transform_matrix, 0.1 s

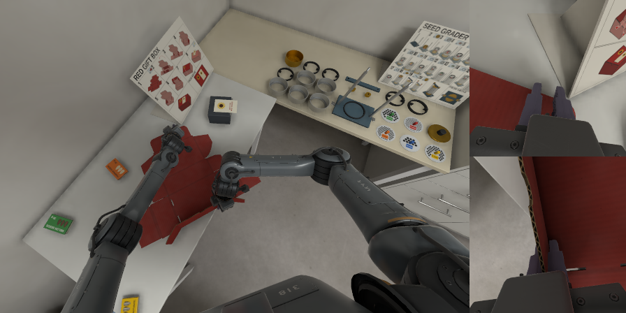R 310 21 25, -14 24 -96, 98 20 -9, 7. L 737 148 32, 78 8 -62, 29 -92 26, 20. Base. Camera 214 -16 808, 35 -11 -93, -30 -95 0
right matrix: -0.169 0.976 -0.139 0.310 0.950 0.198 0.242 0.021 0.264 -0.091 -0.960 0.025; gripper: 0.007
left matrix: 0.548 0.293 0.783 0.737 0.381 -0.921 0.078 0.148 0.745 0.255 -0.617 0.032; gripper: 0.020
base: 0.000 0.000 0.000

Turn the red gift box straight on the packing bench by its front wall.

right matrix: -0.188 0.977 -0.098 0.306 0.949 0.207 0.236 0.019 0.251 -0.048 -0.967 0.025; gripper: 0.000
left matrix: 0.551 0.303 0.777 0.723 0.384 -0.919 0.087 0.146 0.741 0.251 -0.623 0.053; gripper: 0.030
